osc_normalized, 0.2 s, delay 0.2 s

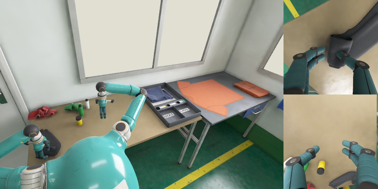R 370 -241 952, -1 0 -100, -89 46 1, 59, tips 0 -39 145, 12 37 147, -12 38 147. L 357 174 833, 9 -8 -99, 78 -62 12, 29, tips 0 24 145, 12 -23 147, -12 -23 147. Base. Camera -448 132 1727, 62 -56 -55, -63 -77 8

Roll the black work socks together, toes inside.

[0.000, 0.000, 0.000, 0.000, 0.000, 0.000, 0.05, 0.000, 0.000, 0.000, 0.000, 0.000, 0.000, 0.000, 0.000, 0.000, 0.000, 0.000, -0.008, 0.000, 0.000, 0.000, 0.54, 0.000, 0.000, 0.000, 0.000, 0.000, 0.000, 0.000, 0.000, 0.000, 0.000, 0.000, 0.000]
